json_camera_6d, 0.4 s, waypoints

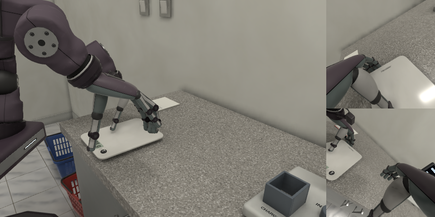R -90 58 555, 8 93 35, 81 -27 52, 114, tips 15 -24 137, 21 110 141, 4 109 141, -13 110 136, -28 111 118. L -105 53 865, 0 98 18, -82 10 -56, 114, tips 15 25 137, 21 -109 140, 4 -109 141, -13 -109 136, -28 -111 118. Camera 1292, -1 -92 -40
{"right": {"position": [-0.090, 0.058, 0.555], "rotation": [-0.579, -0.237, 0.780, 0.811, -0.266, 0.521], "gripper": 0.114, "thumb": [0.015, -0.024, 0.137], "index": [0.021, 0.110, 0.141], "middle": [0.004, 0.109, 0.141], "ring": [-0.013, 0.110, 0.136], "little": [-0.028, 0.111, 0.118]}, "left": {"position": [-0.105, 0.053, 0.865], "rotation": [0.571, 0.150, -0.807, -0.821, 0.105, -0.562], "gripper": 0.114, "thumb": [0.015, 0.025, 0.137], "index": [0.021, -0.109, 0.140], "middle": [0.004, -0.109, 0.141], "ring": [-0.013, -0.109, 0.136], "little": [-0.028, -0.111, 0.118]}}

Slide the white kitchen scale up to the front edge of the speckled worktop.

{"right": {"position": [-0.090, 0.058, 0.555], "rotation": [-0.579, -0.236, 0.780, 0.811, -0.266, 0.521], "gripper": 0.114, "thumb": [0.015, -0.024, 0.137], "index": [0.021, 0.110, 0.141], "middle": [0.004, 0.109, 0.141], "ring": [-0.013, 0.110, 0.136], "little": [-0.028, 0.111, 0.118]}, "left": {"position": [-0.121, 0.058, 0.857], "rotation": [0.620, 0.142, -0.771, -0.784, 0.117, -0.609], "gripper": 0.114, "thumb": [0.015, 0.024, 0.137], "index": [0.021, -0.107, 0.141], "middle": [0.004, -0.106, 0.141], "ring": [-0.013, -0.109, 0.136], "little": [-0.028, -0.111, 0.118]}}
